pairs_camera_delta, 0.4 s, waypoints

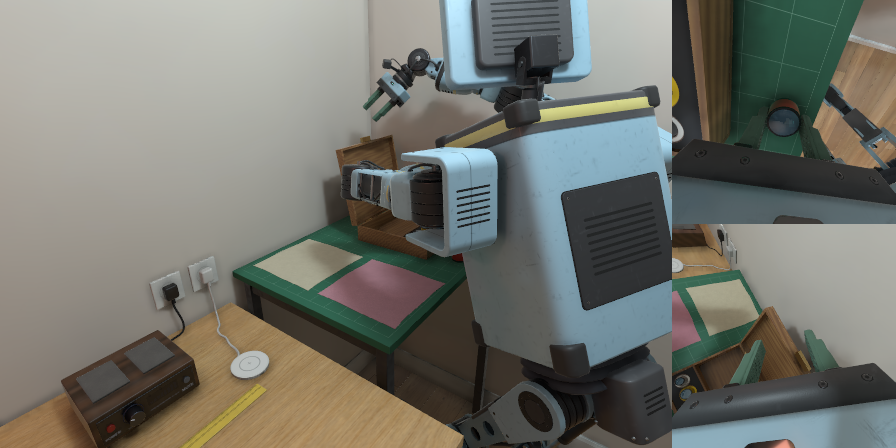R 118 -372 1258, -70 64 32, -43 -73 53, 56. L 378 81 1161, 6 92 38, 75 20 -63, 44. Base. Camera 1411, -6 -93 -37

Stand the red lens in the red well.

R: position x=+0 y=+0 z=+0 | L: position x=-1 y=-4 z=-1 rotation rx=+0.0 ry=+0.0 rz=+0.0 grip=-10
